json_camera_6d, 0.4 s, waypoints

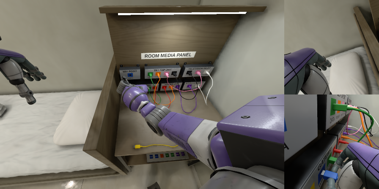R 5 -28 747, 6 22 97, 99 -16 -3, 4, tips 18 34 107, 18 60 109, 6 45 62, -10 44 55. L -320 -23 286, 0 70 72, 45 64 -62, 96, tips 15 12 123, 21 -106 124, 4 -106 125, -13 -107 122. Base. Head -27 46. Camera 1376, 0 -70 -72
{"right": {"position": [0.005, -0.028, 0.747], "rotation": [-0.155, -0.961, 0.228, 0.986, -0.165, -0.027], "gripper": 0.004, "thumb": [0.018, 0.034, 0.107], "index": [0.018, 0.060, 0.109], "middle": [0.006, 0.045, 0.062], "ring": [-0.010, 0.044, 0.055]}, "left": {"position": [-0.320, -0.023, 0.286], "rotation": [0.893, -0.324, 0.312, 0.450, 0.641, -0.622], "gripper": 0.096, "thumb": [0.015, 0.012, 0.123], "index": [0.021, -0.106, 0.124], "middle": [0.004, -0.106, 0.125], "ring": [-0.013, -0.107, 0.122]}, "base": [0.000, 0.000, 0.000], "head": [-0.467, 0.799]}

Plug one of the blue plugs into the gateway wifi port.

{"right": {"position": [0.005, -0.028, 0.747], "rotation": [-0.151, -0.964, 0.218, 0.986, -0.161, -0.032], "gripper": 0.009, "thumb": [0.018, 0.030, 0.107], "index": [0.017, 0.063, 0.109], "middle": [0.006, 0.045, 0.062], "ring": [-0.010, 0.044, 0.056]}, "left": {"position": [-0.321, -0.025, 0.287], "rotation": [0.893, -0.323, 0.314, 0.451, 0.638, -0.624], "gripper": 0.096, "thumb": [0.015, 0.012, 0.123], "index": [0.021, -0.106, 0.124], "middle": [0.004, -0.106, 0.125], "ring": [-0.013, -0.107, 0.122]}, "base": [0.000, 0.000, 0.001], "head": [-0.467, 0.799]}
